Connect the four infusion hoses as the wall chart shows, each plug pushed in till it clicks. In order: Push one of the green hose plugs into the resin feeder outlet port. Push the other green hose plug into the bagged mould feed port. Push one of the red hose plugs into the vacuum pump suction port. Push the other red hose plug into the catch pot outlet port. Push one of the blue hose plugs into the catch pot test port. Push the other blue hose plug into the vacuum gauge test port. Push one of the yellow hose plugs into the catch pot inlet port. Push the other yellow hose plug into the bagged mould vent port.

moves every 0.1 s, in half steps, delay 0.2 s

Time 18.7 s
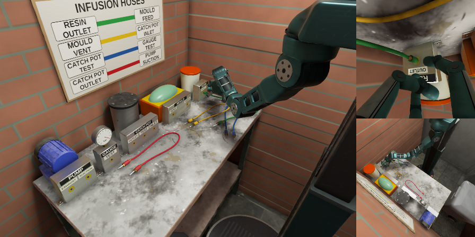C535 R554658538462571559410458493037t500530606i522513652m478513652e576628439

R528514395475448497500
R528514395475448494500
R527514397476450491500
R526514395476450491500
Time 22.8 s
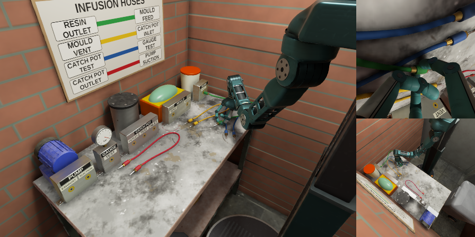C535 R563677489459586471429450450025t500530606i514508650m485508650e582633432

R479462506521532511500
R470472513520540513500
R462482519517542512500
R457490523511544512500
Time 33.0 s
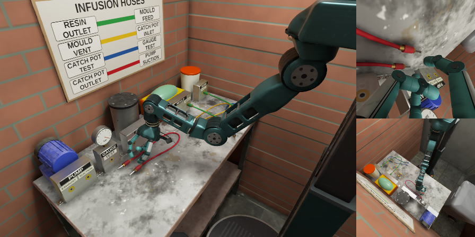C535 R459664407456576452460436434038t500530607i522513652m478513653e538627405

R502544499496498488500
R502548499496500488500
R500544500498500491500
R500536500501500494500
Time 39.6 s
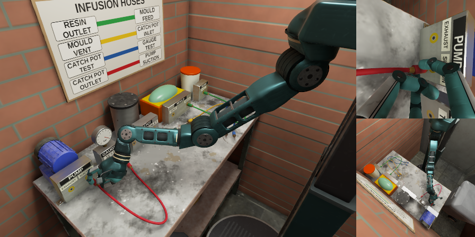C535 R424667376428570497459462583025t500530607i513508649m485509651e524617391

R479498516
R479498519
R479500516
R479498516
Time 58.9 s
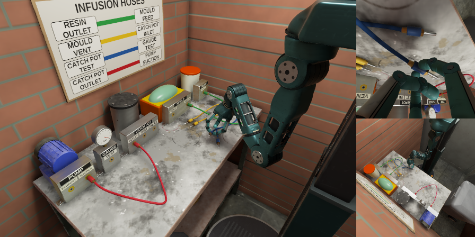C535 R538660445453587489461469413024t500530606i513508649m486508649e586645392

R400486448483524533500
R400486448479524531500
R400486445476522531500
R399484446472520529500
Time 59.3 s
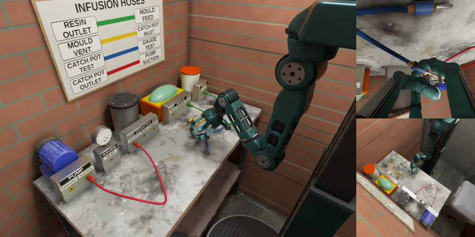C535 R517657434433574490456450425024t500530606i513508649m486508649e587645390

R399484446469520529500
R402482447468520527500
R405478444467518525500
R412466437465518524500
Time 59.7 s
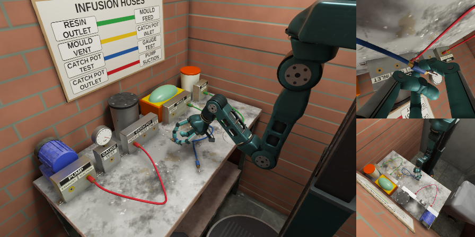C535 R496653422419557488459428444024t500530606i513508649m486508649e583645392

R422456431464518522500
R436444426463516521500
R451436422462514519500
R462428421459514519500
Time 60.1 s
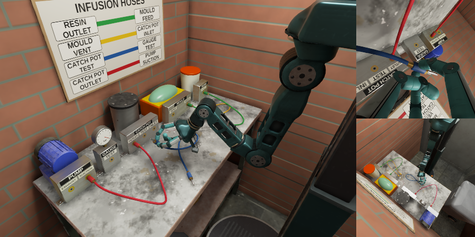C535 R479644408409540487466412468024t500530606i513508649m486508650e576644393

R469422420458514517500
R471422419457512513500
R468432421456510508500
R456470433458512497500
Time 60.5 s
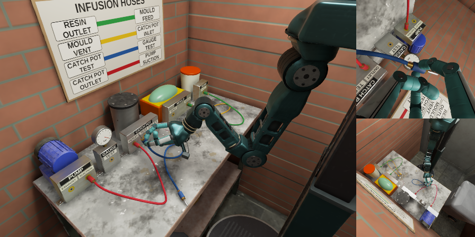C535 R472628392404526487474403498024t500530606i513507649m486508650e570643392

R446516453460516487500
R449560483466520475500
R461588512473522465500
R468596527477522460500
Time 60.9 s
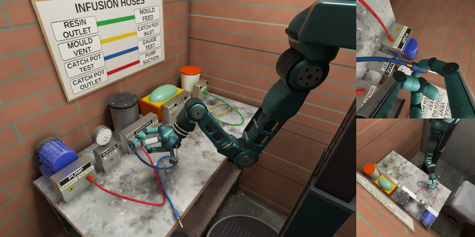C535 R463630382405530490469409528024t500530606i513507649m486508650e561641390

R467596530480524457500
R466594531482526456500
R463590531482526456500
R460580530484524457500
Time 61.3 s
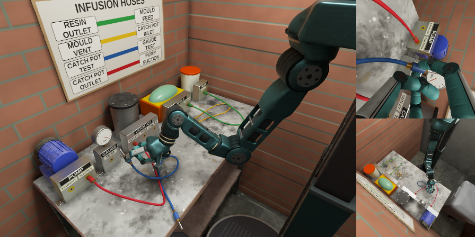C535 R456650387417555499451427547024t500530606i513507649m486508650e553637392

R457566533487522457500
R459548531491520462500
R465532527493516468500
R479516516495510481500
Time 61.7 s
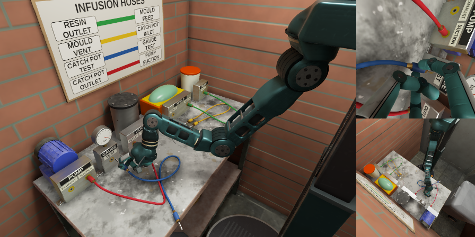C535 R448665394437577505441448562024t500530606i513507649m486508650e537628395

hold
hold
hold
hold
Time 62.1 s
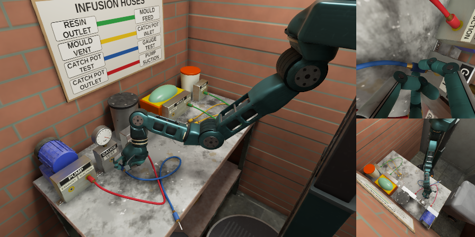C535 R445667396444583506440454566024t500530606i513507649m486508650e532624396

hold
R497498502492500493500
R494496505485502487500
R492494509478504481500
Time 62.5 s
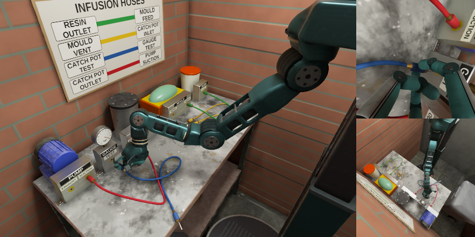C535 R445667396446584503439458567024t500530606i513507649m486508650e531623397

R492496509477504480500
R492494509479504483500
R492494506485502487500
R496496505491502492500
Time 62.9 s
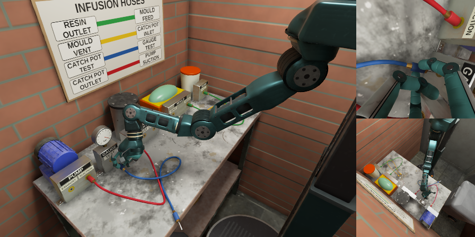C535 R444666397456590493436475573024t500530606i513507649m486508650e523614402

hold
R502500499
hold
hold
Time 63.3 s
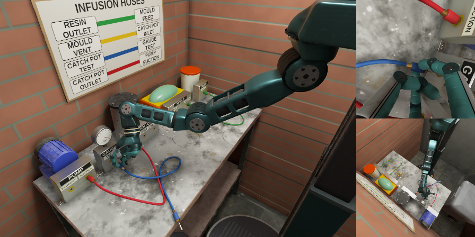C535 R444666398460591490436480574024t500530606i513507649m486508650e520610403

hold
R497506502
R495510506
R488506511
R484500512
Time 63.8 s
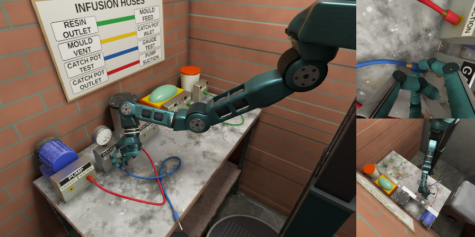C535 R443667398460591490436480574024t500530606i513507649m486508650e520609404

R489498508
hold
hold
hold
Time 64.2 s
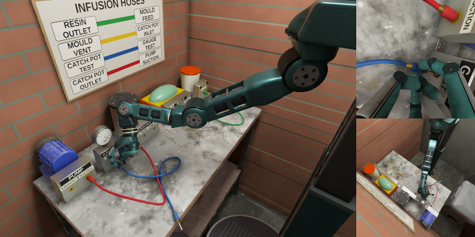C535 R441667400460591490436480574024t500530606i513507649m486508650e517606405

hold
R495496504502502503500
R489492508506504508500
R486490511508506511500
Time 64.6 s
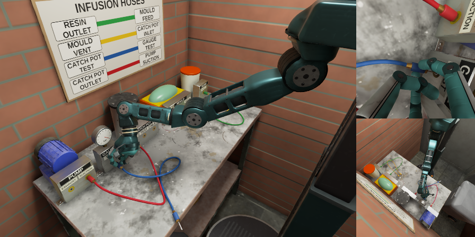C535 R441667400460591490436480574024t500530606i513507649m486508650e517606405

R486492511510506510500
hold
R492500503502502503500
Rt500499497i497498498m507496496
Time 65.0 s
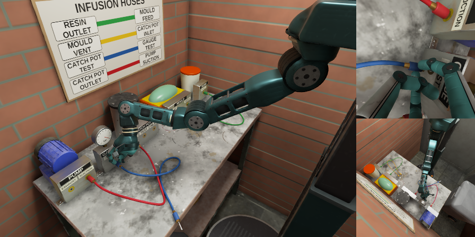C535 R439665402454589497440472575020t500530606i509505647m487507649e519609404

Rm504497498
R498504494t500499499i508505504m494504499
Ri507504501
Rt500500501i507504500m494504499
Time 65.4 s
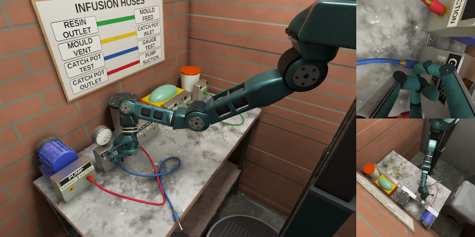C535 R438665403453588497441471575013t500529604i504503644m491505647e519609404

Rt500501501i506504499m494504498
Rt500501502i508505501m493504499
Rt500500501i510506503m491505501
Rt500499498i508504505m495503504
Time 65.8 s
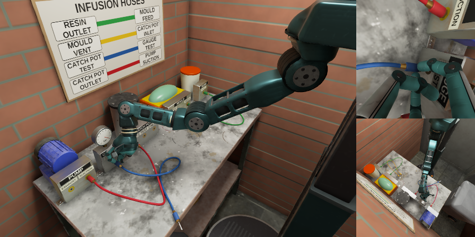C535 R438665402453588497441471575028t500529606i514508645m482510644e519609403

Rt500499497i503502504m502499503
Ri500500503
Ri500500503m503498502
Rm501500502
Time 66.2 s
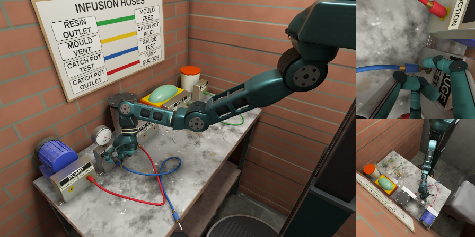C535 R438665402453588497441471575035t500529603i521512650m479512648e519609403

Rt500500501m499500503
Rm498501503
Rt500501502
R502502499506498505500t500501502
R503506498513496510500t500501502
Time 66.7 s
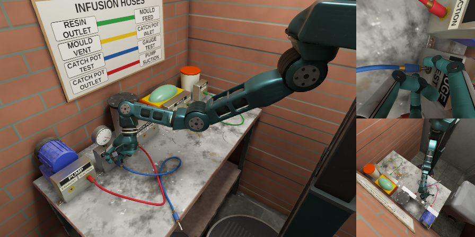C535 R438665402453588497441471575036t500529604i522513652m478512652e519609403

R506510495518496514500
R509508496520496520500
R509510496521496521500
R509510496523496523500
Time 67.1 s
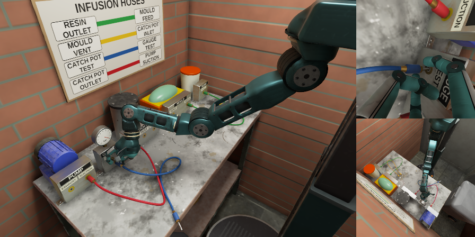C535 R439667402445583505442457569037t500530606i522513652m478513652e525617400

R509510496523494523500
R509510496520494523500
R508508497516496521500
R506506498512498516500
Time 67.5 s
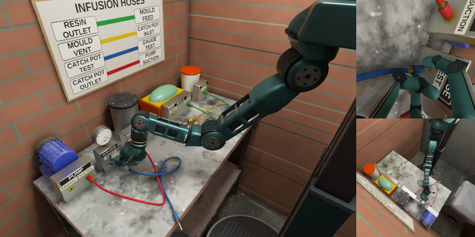C535 R440668401432572514448439559037t500530606i522513652m478513652e535627395

R502504499507498510500
hold
hold
hold
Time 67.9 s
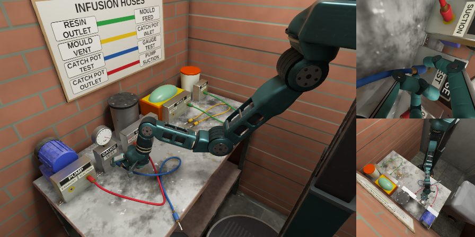C535 R441669401426565517452431555037t500530606i522513652m478513652e540630394

Ri494496501m506496501
Ri487493494m513493494
Ri487492494m513492494
Ri487492493m513492493
R502500499i487493492m513493492
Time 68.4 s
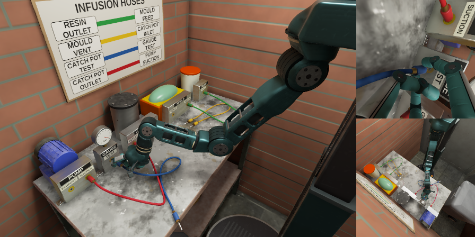C535 R441669401426565517452432555027t500530606i515509651m485509651e540630394

hold
hold
Ri488493493
Rm512493493
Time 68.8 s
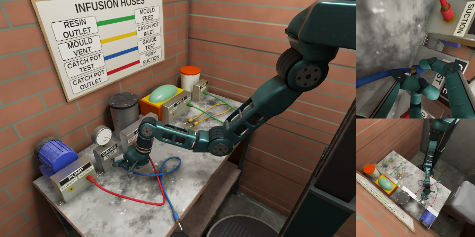C535 R441669401426565518452431555026t500530606i514508650m485508650e540630394

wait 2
R519500488
R540498477501498502500
R572482465501490512500
R598462463503482520500
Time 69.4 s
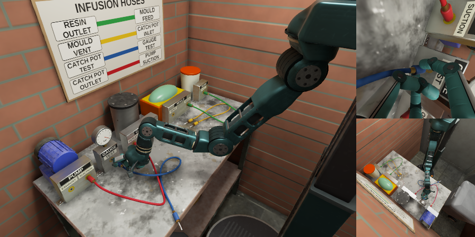C535 R444669399426565517452431555025t500530606i514508649m485509650e543632393

R608448470503480523500
R605442483500480520500
R598446506503482518500
R593454530507482515500
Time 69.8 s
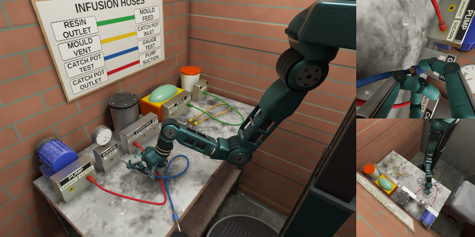C535 R462661393417555509455425549026t500530606i514508649m485509650e565642391

R585468559511484514500
R575480581512488513500
R563492596517492512500
R555498602520494510500
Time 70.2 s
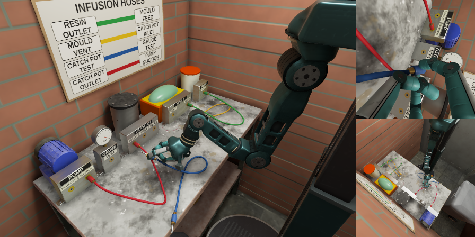C535 R480653400411546501458418539025t500530606i514508649m485509650e581644391

R552502604522496506500
R552502604522498503500
R552500601521502501500
R551500597521506501500
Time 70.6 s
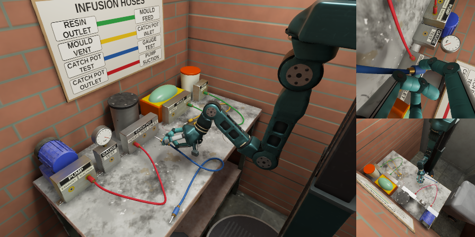C535 R492652421408540503462411526026t500530606i514508649m485509650e585645391

R532500566
R513500528507502500500
hold
R499500498502502499500
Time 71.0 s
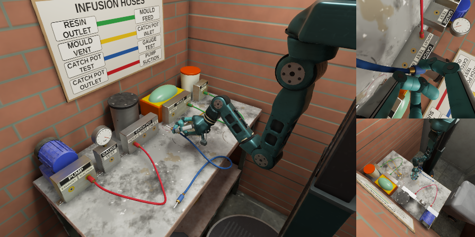C535 R500652437408538509463408516025t500530606i514508649m485509650e585645392

hold
hold
R503518510498502501500
R502534516494504499500
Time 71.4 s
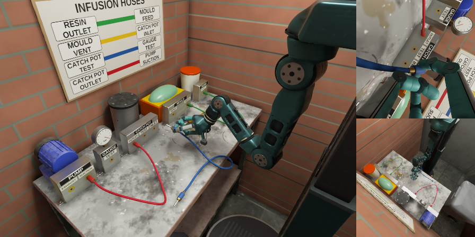C535 R500652437408539510463409516026t500530606i514508649m485509650e585645391

R481540502482512493500
R457532483469518489500
R444524470459520486500
R443518468456518488500
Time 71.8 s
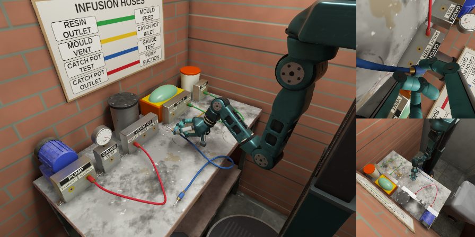C535 R498658438410542512462411525025t500530606i514508649m485509650e584645393

R445514471454518490500
R447514477453516491500
R443516485454514492500
R440522493458512491500
